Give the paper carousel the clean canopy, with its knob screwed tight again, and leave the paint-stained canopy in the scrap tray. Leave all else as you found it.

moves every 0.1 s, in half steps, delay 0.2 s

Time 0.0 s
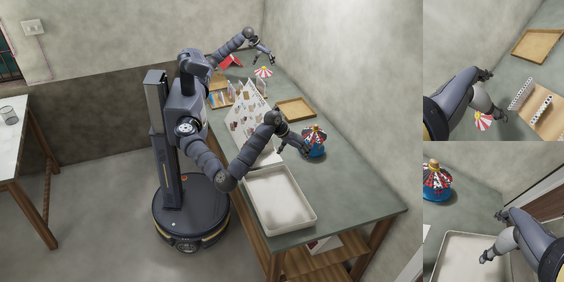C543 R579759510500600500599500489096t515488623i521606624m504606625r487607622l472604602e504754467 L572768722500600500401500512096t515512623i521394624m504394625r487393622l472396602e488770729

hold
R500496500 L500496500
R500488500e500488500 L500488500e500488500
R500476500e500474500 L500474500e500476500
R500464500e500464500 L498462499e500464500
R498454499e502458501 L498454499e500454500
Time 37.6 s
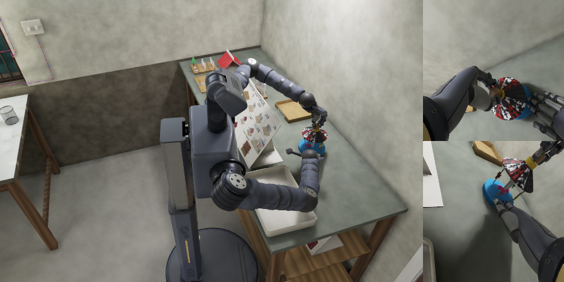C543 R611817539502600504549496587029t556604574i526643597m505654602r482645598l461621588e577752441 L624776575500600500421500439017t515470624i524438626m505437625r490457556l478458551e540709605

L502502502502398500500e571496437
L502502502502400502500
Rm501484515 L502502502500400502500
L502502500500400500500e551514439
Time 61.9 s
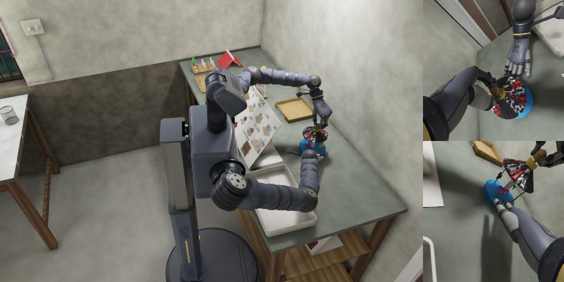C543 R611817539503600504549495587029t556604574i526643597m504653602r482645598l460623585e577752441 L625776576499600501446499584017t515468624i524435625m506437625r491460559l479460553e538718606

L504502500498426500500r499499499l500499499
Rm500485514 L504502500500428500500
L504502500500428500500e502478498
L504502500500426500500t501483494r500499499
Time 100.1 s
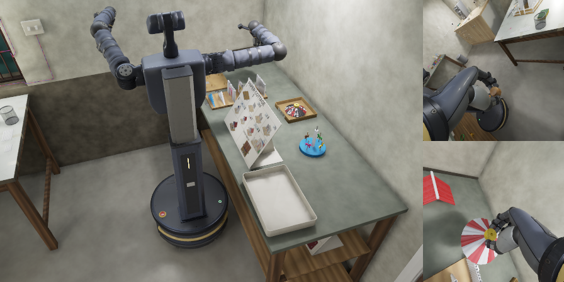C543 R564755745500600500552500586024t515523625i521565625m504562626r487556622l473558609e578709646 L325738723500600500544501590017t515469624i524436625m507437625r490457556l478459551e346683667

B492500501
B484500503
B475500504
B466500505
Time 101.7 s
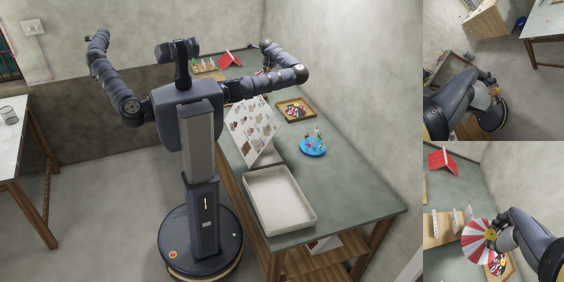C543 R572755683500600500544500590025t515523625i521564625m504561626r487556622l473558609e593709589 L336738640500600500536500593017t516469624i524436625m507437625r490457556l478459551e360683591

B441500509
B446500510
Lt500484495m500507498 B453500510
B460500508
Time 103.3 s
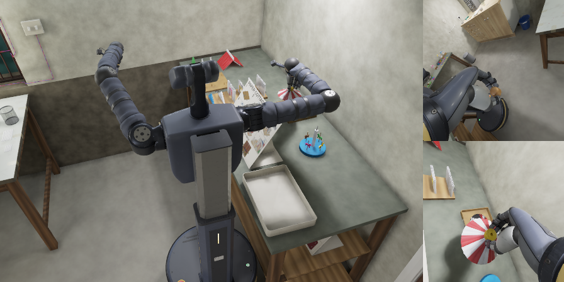C543 R602755630500600500552500586025t515523625i521564625m504561626r487556622l473558609e614709535 L363738608500600500544500590017t515469624i524436625m507437626r490457556l478459551e381683551

B500500423
R503500496 L502498498 B500500421
B500500422
B500500425
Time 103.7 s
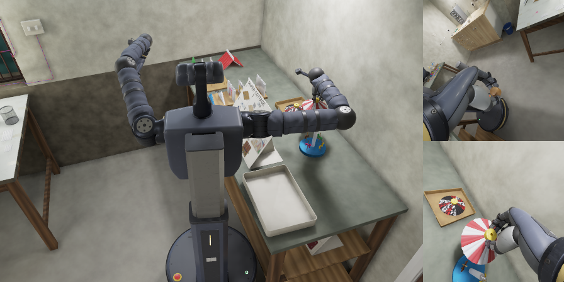C543 R631755601500600500569500572025t515523625i521564625m504561626r487556622l473558609e621708506 L393738632500600499563501578017t515469624i524436625m507437626r490457556l478459551e398683571

R498498500 B500500429
B500500436
B500500444
R498498502 B500500454
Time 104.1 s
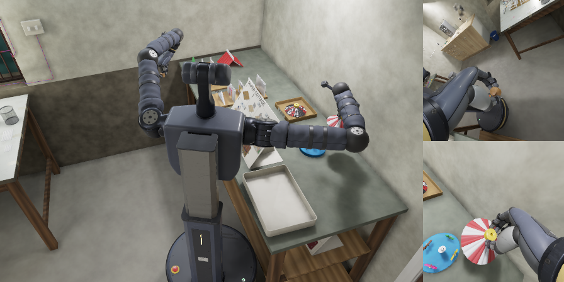C543 R652755565500600500583500555025t515523625i521564625m504561626r487556622l473558609e622708474 L428738649500600500578501562017t515469624i524436625m507437626r490457556l478459551e420683588

L496500499 B500500465
Lt502484495m499508496 B500500477
R497498503 B500500490
R495498506 L494500502
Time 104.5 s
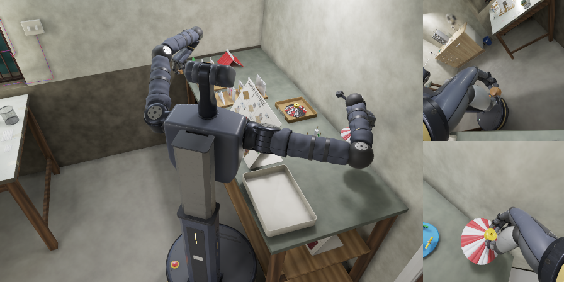C543 R661755543500600500590500544025t515523625i521564625m504561626r487556622l473558609e619708455 L449738654499600500586501552017t515469624i524436625m507437626r490457556l478459551e435683596

R497500503
hold
hold
hold
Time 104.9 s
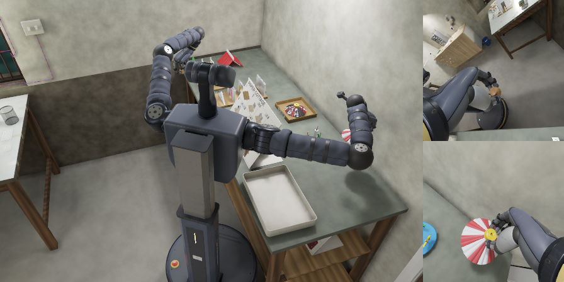C543 R661755542500600500590500543025t515523625i521564625m504561626r487556622l473558609e619709452 L449738655500600500586501551017t515469624i524436625m506437625r490457556l478459551e436683597

R494500508500496500500
R488502521500492500500
R479504540500486500500
R471506555500480500500
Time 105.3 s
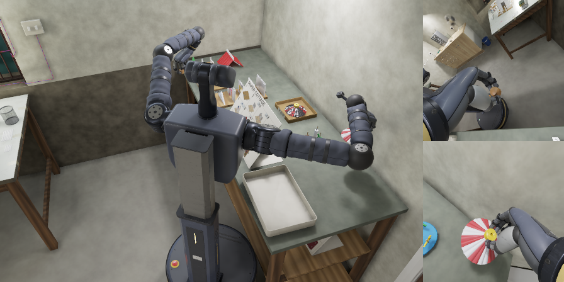C543 R661755543500600500589500545025t515523625i521564625m504561626r487556622l473558609e619709453 L449738655500600500586501551017t515469624i524436625m506437625r490457556l478459551e436683597

R463510568500476500500
R459510576500472500500
R456510581500470500500
R456508579502472499500
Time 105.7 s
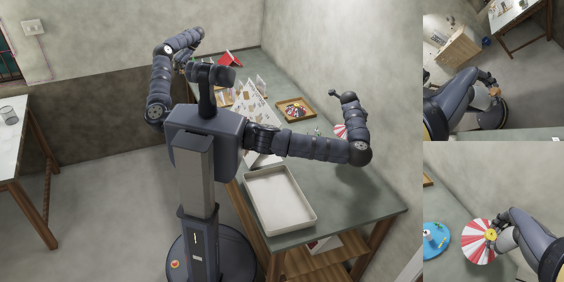C543 R654757556500600500581500558025t515523625i521564625m504561626r487556622l473558609e622713460 L449738655500600500586501551017t515469624i524436625m506437625r490457556l478459551e436683597

R462508571502478499500
R470506558500484500500 Lt500484495i498509497m501507498
R477504541500490500500
R484502524500494500500
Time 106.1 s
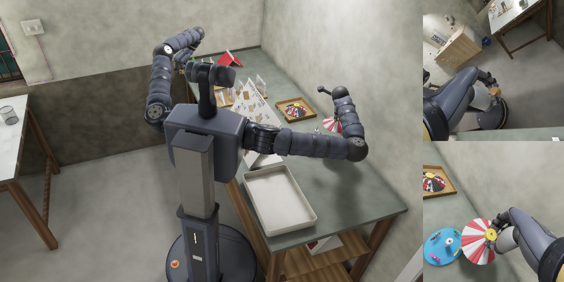C543 R645759572500600500569500573025t515523625i521564625m504561626r487556622l473558609e624719472 L449738655500600500586501551017t515469624i524436625m506437625r490457556l478459551e436683597

R493502511
hold
hold
hold
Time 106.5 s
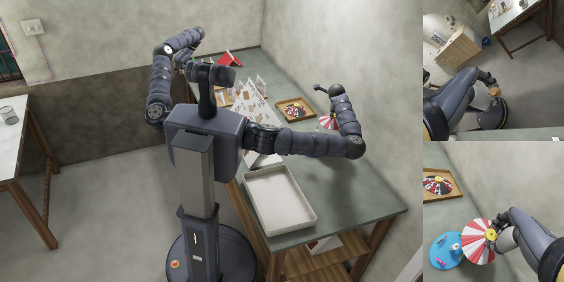C543 R643760577500600500566500575025t515523625i521564625m504561626r487556622l473558609e625721478 L449738655500600500586500551017t514469624i524436625m507437626r490457556l478459551e436683597

hold
R491500499502500499500
R480502498
R468506498504500499500
R456508499504500499500
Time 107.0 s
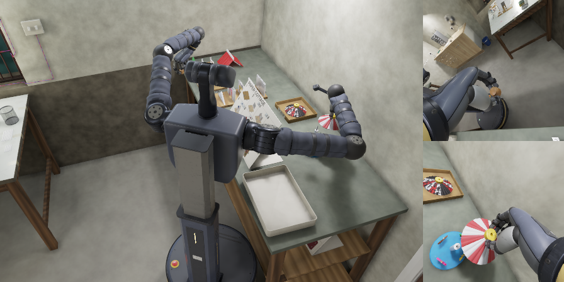C543 R642760577500600501566500575025t515523625i521564625m504561626r487556622l473558609e624721477 L449738655500600500586501551017t514469624i524436625m507437626r490457556l478459551e436683597

R449508499504500499500
R447510498504500499500t499511498i500494498m500494498
R455516497504500499500 Lt502484495
R466524498504500501500
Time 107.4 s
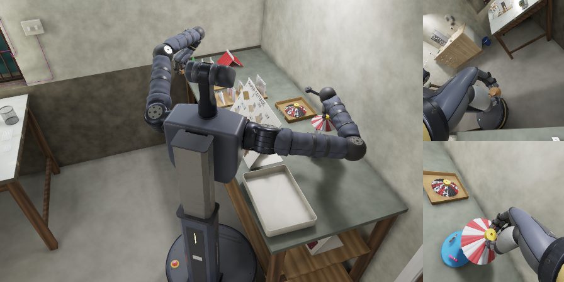C543 R632762576501600503566497575025t515523625i521564625m504561626r487556622l473558609e624721476 L449738655500600500586501551017t514469624i524436625m507437626r490457556l478459551e436683597

R479532500
R492538500
R498536501
R500530500
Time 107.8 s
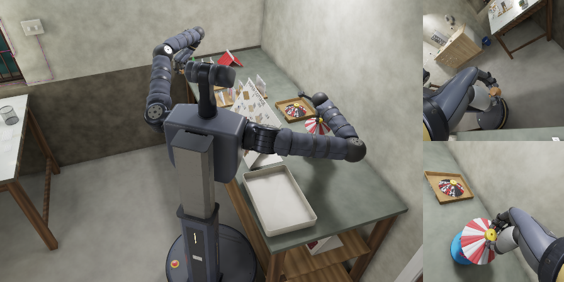C543 R626767576501600506566495575025t514523625i521564625m504561626r487556622l473558609e624722475 L449738655500600500586501551017t515469624i524436625m507437626r490457556l478459551e436683597

R500522500
R499518498
R499514498
R500508500t501512498i499495499
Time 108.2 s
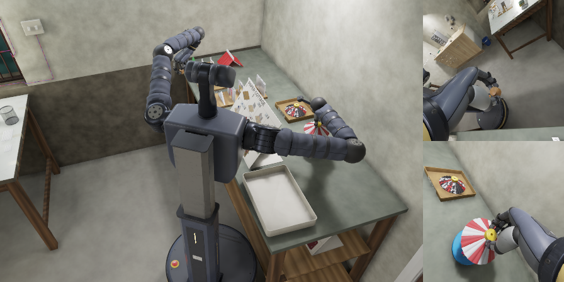C543 R626773576501600506566495575025t514523625i521564625m504561626r487556622l473558609e624724475 L449738655500600500586501551017t515469624i524436625m507437626r490457556l478459551e436683597

hold
hold
R500500500
hold
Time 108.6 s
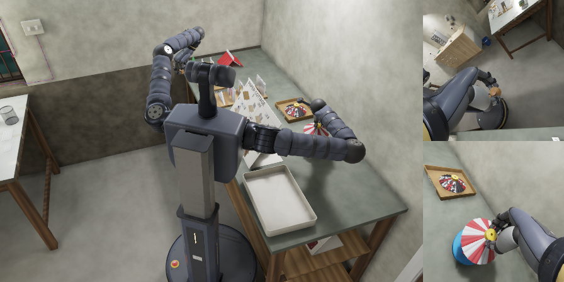C543 R626775576501600506566495575025t515523625i521564625m503561627r487556622l473558609e624724475 L449738655500600500586501551017t515469624i524436625m507437626r490457556l478459551e436683597

Lt503484495m499508496
hold
hold
R500504500
R500512500
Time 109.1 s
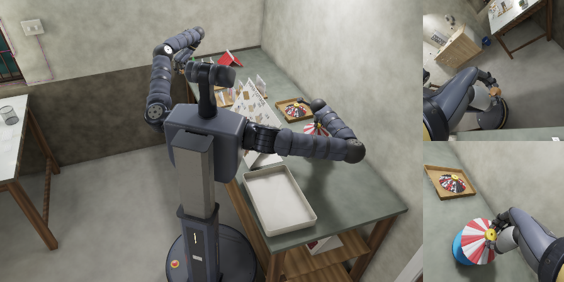C543 R626775576501600506566495575025t515523625i521564625m503561627r487556622l473558609e624724475 L449738655500600500586501551017t516469624i524436625m506437625r490457556l478459551e436683597

R499518498
R499520498
R500516500 Lt500483495
R500512500
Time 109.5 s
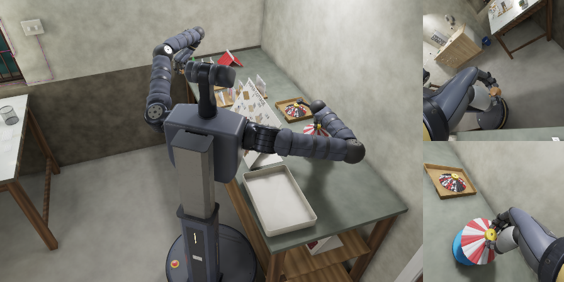C543 R626777576501600506566495575025t515523625i521564625m503561627r487556622l473558609e624725475 L449738655500600500586501551017t516469624i523436625m506438625r490457556l478459551e436683597

hold
hold
hold
Rt500506499i500497499m501496499
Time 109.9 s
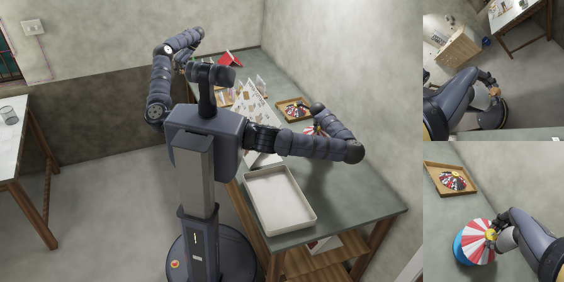C543 R626780576501600506566495575025t515523625i521564625m503561627r487556622l473558609e624725475 L449738655500600500586501551017t515469624i523436625m506437625r490457556l478459551e436683597

R500500500500498500500t500499500i500499500m500499500
Rt500498500i500502500m500502500r500502500l500502500
R500498500500498500500t500498500i500503500m500503500r500503500l500503500
R500494500500500500500t500497500i500504500m500504500r500505500l500505500
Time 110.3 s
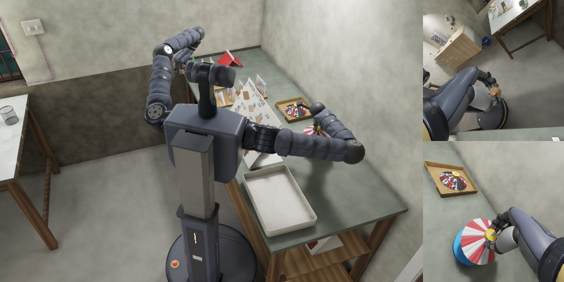C543 R626780576501600506565495576027t515522625i521565625m504562627r487557622l473558609e624725475 L449738655500600500586501551017t515469624i523436625m506437625r490457556l478459551e436683597

R500486500500502500500t500494499i500508500m500511499r500512500l499512500
R498476501t500488499i500515500m500517499r500517500l500521500
R498466501i500514500m500515499r500521500l500520500
R500464500496500499500t500494500m500511499r500515500l501514500
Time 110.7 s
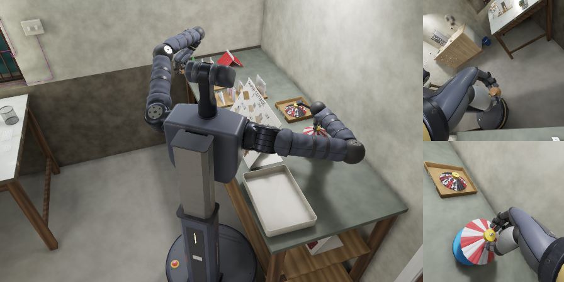C543 R626778576501600505566495575039t515517624i521572625m504570626r487566622l472568609e624725475 L449738655500600500586501551017t515469624i523436625m506437625r490457556l478459551e436683597

R500468500494500500500i500504500
R501478502492500502500l500502500
R501486502494500502500r500501500
R500494500496500501500
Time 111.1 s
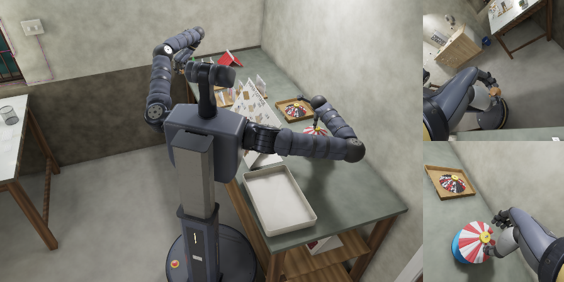C543 R626771576501600503566497575060t515509624i521584625m504584625r487584622l473586609e624724476 L449738655500600500586500551017t515469624i523436625m506437625r490457556l478459551e436683597

R500498500
hold
Rt500501500
hold
hold
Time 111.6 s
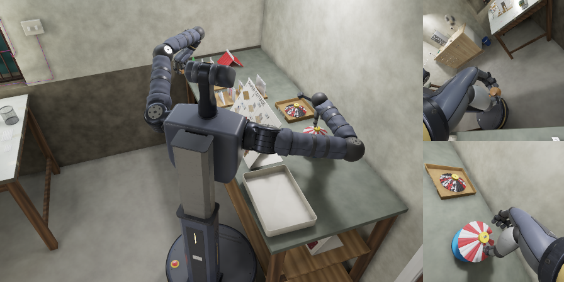C543 R626770576500600500566500575060t515509624i521584625m504585625r487584622l472587609e624724478 L449738655500600500586501551017t515469624i523436625m506437625r490457556l478459551e436683597

B500500498
B500500493
B500500484
Lm500507498 B500500475
R501500497 L504498499 B500500467
R503500497 B500500460
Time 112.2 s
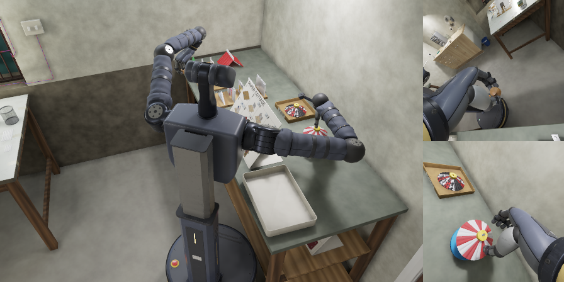C543 R628770574500600500567500574060t515509624i521584625m504585625r487584622l472587609e624724475 L452738655500600500587500549017t515469624i523436625m506437625r490457556l478459551e438683598

L502500499 B500500452
R501500497 L502500499 B500500446
B500500440
B500500434
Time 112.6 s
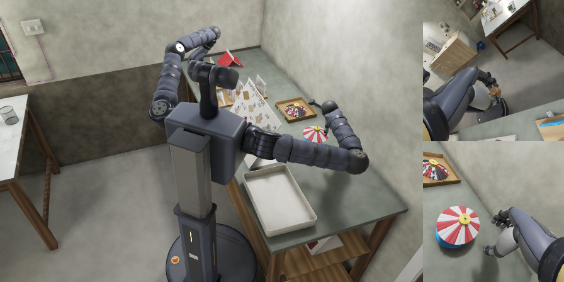C543 R637770556500600500575500566060t515509624i521584625m504585625r487584622l472587609e622724458 L473738658500600500592500539017t515468624i523436625m506437625r490457556l478459551e452683603

B500500429
B500500425
R499500498 L502500499 B500500422
B500500419
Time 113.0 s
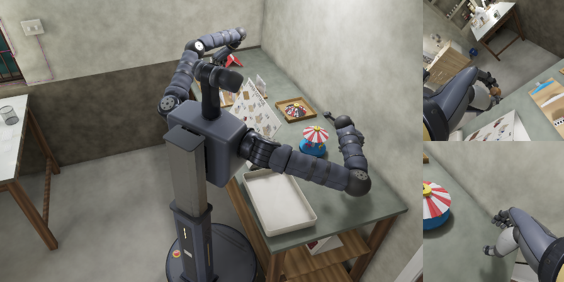C543 R648770525500600500587500550060t515509624i521584625m504585625r487584622l472587609e614724432 L507738657500600500598501520017t515468624i523436625m506437625r490457556l478459551e475683607

B500500417
R499498499 B500500416
B500500416
B500500416
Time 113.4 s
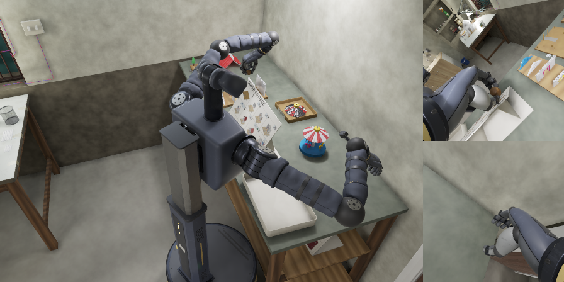C543 R652770485500600500596500528060t515509624i521584625m504585625r487584622l472587609e597724402 L547738646499600500600501496017t515468624i523436625m506437625r490457556l478459551e505683605

B500500418
R500500500 B500500420
B500500424
B500500428
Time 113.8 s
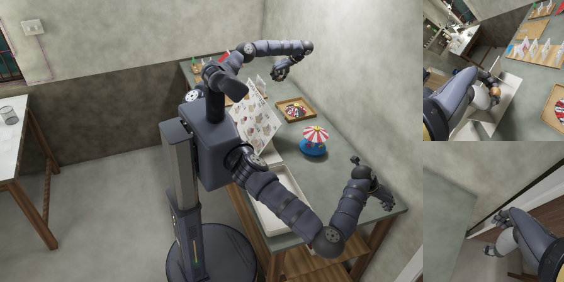C543 R647770443500600500600500503060t515509624i521584625m504585625r487584622l472587609e573724377 L585738625499600500596501472017t515468624i523436625m506437625r490457556l478459551e534683596

B500500433
Lt500483494 B500500438
R500498502 B500500444
L497500504 B500500450
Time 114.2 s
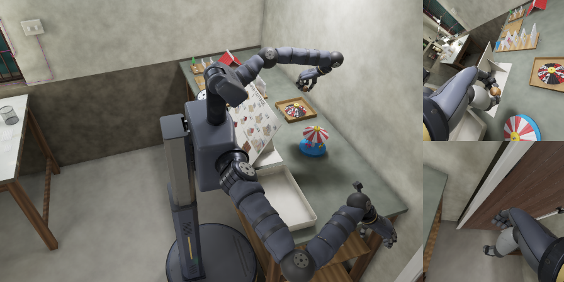C543 R634770408500600500598500482060t515509624i521584625m504585625r487584622l472587609e547724360 L612738600499600500588501452017t515468624i523436625m506437625r490457556l478459551e556683583

B500500457
B500500465
R500500502 B500500474
R502500504 B500500482
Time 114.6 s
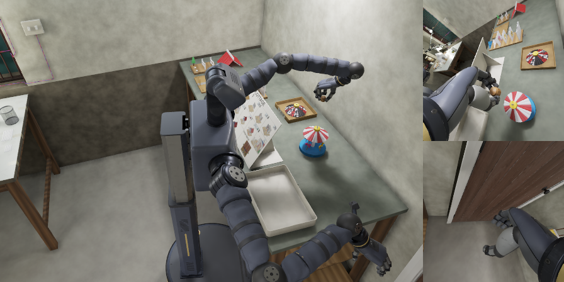C543 R620770386500600500594500467060t515509624i521584625m504585625r487584622l472587609e527724352 L628738579499600500579501439017t513468624i523436625m506436626r490457556l478459551e570683571

L500500504 B500500490
L498500504t502484495m500509497
R500498502
hold
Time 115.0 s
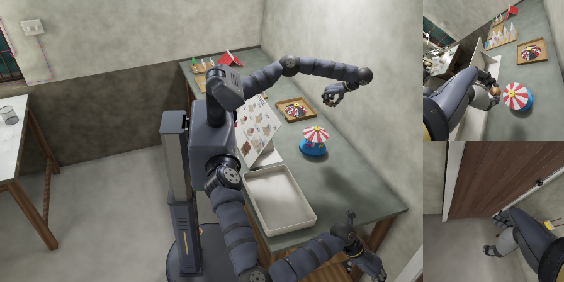C543 R614770379500600500592500461060t515509624i521584625m504585625r487584622l472587609e520724350 L634738571500600500575501434017t513468624i523436625m506436626r490457556l478459551e575683565

hold
hold
Rt504502501i500503500
Rt526514500i501515498m500509501r500504500l500501500
